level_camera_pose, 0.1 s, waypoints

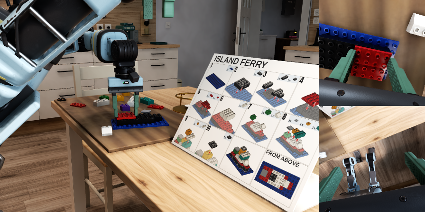R -5 -29 665, 0 100 0, 35 0 -94, 110. L -113 281 1014, 0 100 0, -97 0 -22, 57. Base. Camera 341, 0 25 97, 100 0 0
R499493416500600500535500406110 L472570503500600500403500478057 B500500500

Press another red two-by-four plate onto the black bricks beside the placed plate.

L471575504500600500403500477045
